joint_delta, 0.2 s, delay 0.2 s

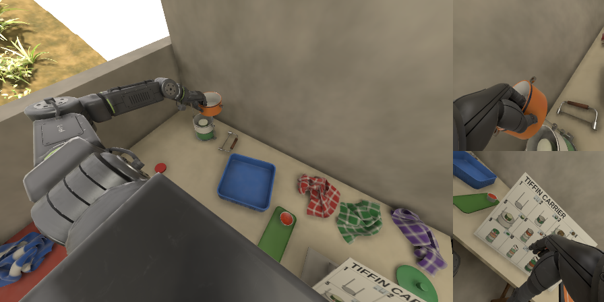R joints 27 117 -133 133 -88 -46 150, 59 -399 988, 0 0 -100, 100 0 0, 81, tips 13 -10 103, 18 89 104, 3 90 105, -11 90 102, -24 88 86. L joints 9 81 -21 93 96 -32 -23, 512 460 1072, 19 -4 -98, -93 32 -19, 0, tips 15 -35 104, 17 -46 106, 4 -42 103, -11 -40 102, -22 -43 91. Torso joints 886. Base. Head 35 55. Camera 110 42 1545, 47 33 -82, 57 -82 0

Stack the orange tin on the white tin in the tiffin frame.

R500500500499500500500500 L515461545353618420302500t497465476i498528484m500508496r502505498l501502499 B500500500
